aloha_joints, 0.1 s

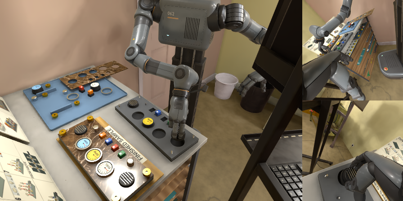R joints 51 3 -62 79 13 -80 65, 573 161 961, 0 0 -100, 99 17 0, 42, tips 17 17 123, 26 75 125, 6 76 125, -14 43 57. L joints -56 34 50 143 100 -89 -65, 201 401 1002, 0 0 -100, -50 87 0, 96, tips 17 13 122, 29 -106 123, 6 -107 125, -18 -107 121. Torso joints 738. Base. Camera 1136 294 1533, -73 -33 -60, -43 90 1
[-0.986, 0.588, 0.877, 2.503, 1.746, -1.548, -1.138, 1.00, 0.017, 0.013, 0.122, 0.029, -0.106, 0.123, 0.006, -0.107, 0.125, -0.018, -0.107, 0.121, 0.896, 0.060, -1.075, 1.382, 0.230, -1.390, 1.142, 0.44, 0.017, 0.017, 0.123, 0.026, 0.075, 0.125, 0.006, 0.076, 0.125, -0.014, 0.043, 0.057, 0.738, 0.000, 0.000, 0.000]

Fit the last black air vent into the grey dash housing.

[-0.986, 0.587, 0.877, 2.504, 1.746, -1.548, -1.137, 1.00, 0.017, 0.013, 0.122, 0.029, -0.106, 0.123, 0.006, -0.107, 0.125, -0.018, -0.107, 0.121, 0.891, 0.043, -1.085, 1.348, 0.229, -1.359, 1.144, 0.29, 0.019, 0.036, 0.119, 0.025, 0.066, 0.124, 0.006, 0.067, 0.123, -0.013, 0.043, 0.057, 0.738, 0.000, 0.000, 0.000]
